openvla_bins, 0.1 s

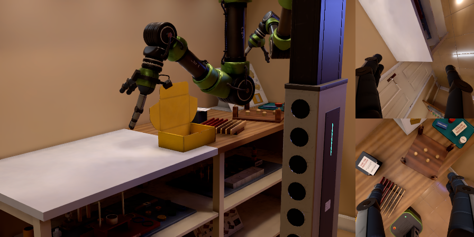R 414 -312 2447, 0 81 58, 98 -11 16, 126, tips 0 -75 145, 12 74 147, -12 74 146. L -145 -36 1362, -49 67 56, 20 71 -67, 126, tips 0 75 145, 12 -74 146, -12 -73 147. Base. Camera 563, -1 -98 -21

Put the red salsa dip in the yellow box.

128 128 128 128 128 128 255 128 128 128 128 128 128 128 128 128 128 128 128 128 128 128 255 128 128 128 128 128 128 128 128 128 130 118 128
